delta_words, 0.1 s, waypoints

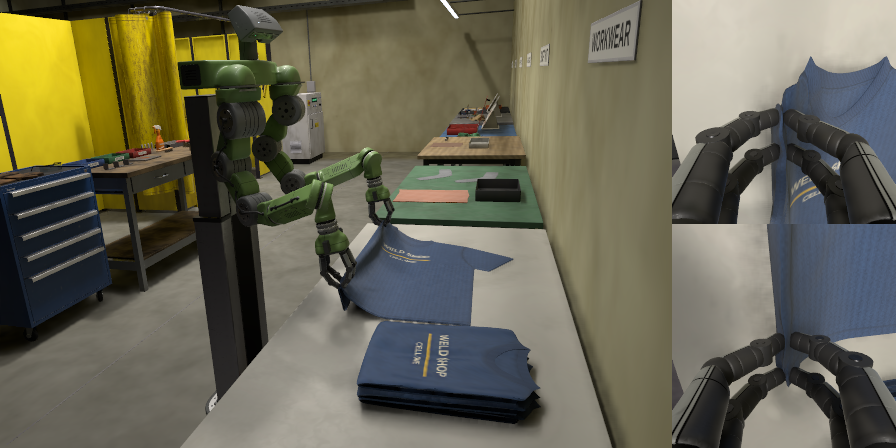R -13 553 1327, 19 98 -6, 94 -20 -27, 1, tips 18 -5 146, 18 12 147, -18 10 147, -18 -6 146. L 160 554 1906, 19 98 -5, 94 -20 -28, 1, tips 18 6 146, 18 -10 146, -18 -9 147, -18 7 147. Base. Camera 1448, -1 28 96, 100 5 0

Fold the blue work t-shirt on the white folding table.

R left 20 down 22 away 6 tipaway 1 tipleft 1 close 1t500523486i500463477m500464477r500534477 L left 21 down 22 away 6 tipaway 1 tipleft 2 close 1t500476486i500536477m500534478r500464476
